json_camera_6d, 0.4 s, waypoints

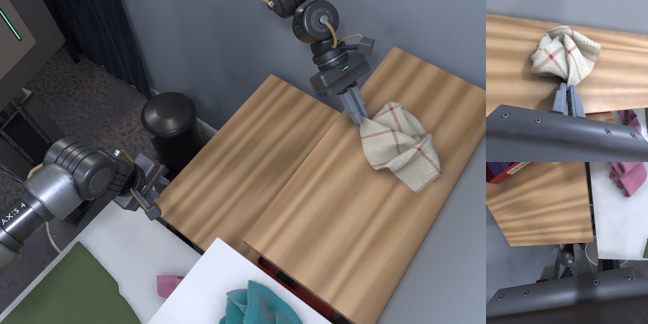R -189 57 898, 25 18 95, -56 83 -1, 26. L 240 -95 820, 49 83 27, -78 56 -28, 6. Base. Camera 1842, -3 -47 -88
{"right": {"position": [-0.189, 0.057, 0.898], "rotation": [0.791, 0.532, -0.303, -0.560, 0.829, -0.007], "gripper": 0.026}, "left": {"position": [0.240, -0.095, 0.820], "rotation": [0.382, 0.078, -0.921, -0.781, 0.559, -0.276], "gripper": 0.006}, "base": [0.000, 0.000, 0.000]}

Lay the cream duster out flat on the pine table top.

{"right": {"position": [-0.189, 0.057, 0.898], "rotation": [0.791, 0.532, -0.303, -0.560, 0.829, -0.007], "gripper": 0.026}, "left": {"position": [0.238, -0.099, 0.812], "rotation": [0.388, 0.083, -0.918, -0.776, 0.567, -0.277], "gripper": 0.003}, "base": [0.000, 0.000, 0.000]}
